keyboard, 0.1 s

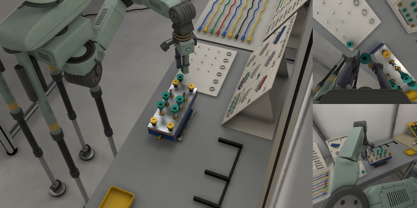R 27 1033 1082, 0 100 0, 35 0 -94, 27. Base. Camera 2029, -6 75 66, 100 8 0

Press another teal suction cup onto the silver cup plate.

> a1 r7 s21 x8
